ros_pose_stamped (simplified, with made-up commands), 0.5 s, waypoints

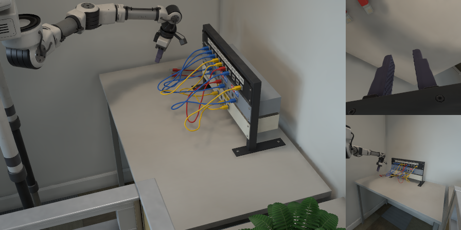R 776 319 121, -29 17 -94, -53 -85 1, 28. Base. Camera 298 -1448 1111, 23 78 -58, 95 -31 -4
pose: {position: {x: 0.7756, y: 0.3186, z: 0.1210}, orientation: {x: -0.948, y: 0.270, z: 0.164, w: 0.040}}
gripper: {position: 0.0283}
base: {forward: 0.0000, left: 0.0000, turn_left: 0.000}

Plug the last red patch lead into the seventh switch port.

pose: {position: {x: 0.7841, y: 0.3301, z: 0.0822}, orientation: {x: -0.964, y: 0.209, z: 0.159, w: 0.034}}
